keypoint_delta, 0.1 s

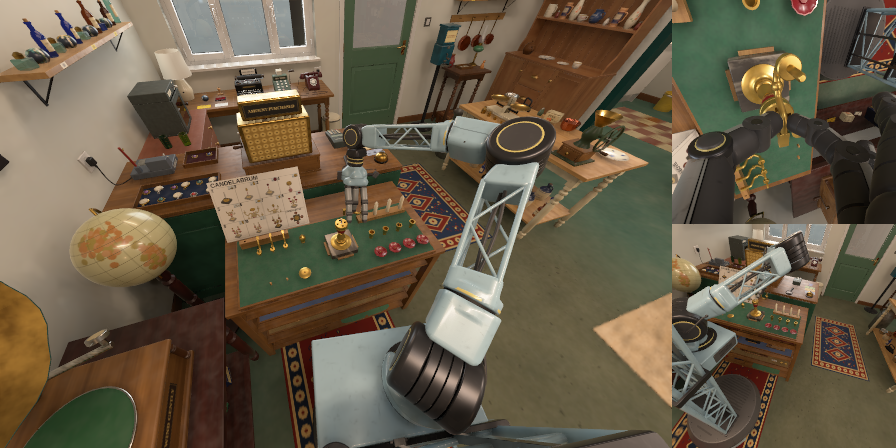R 61 656 666, -6 94 -32, 19 -31 -93, 2, tips 0 -13 175, 30 98 175, 0 12 177, -30 97 176. Base. Head -8 49. Camera 910, 0 75 66, 100 0 0

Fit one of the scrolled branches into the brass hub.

R518522502512499493514501503t500522489i500500500m500468482r500500500 B500500500 E499500
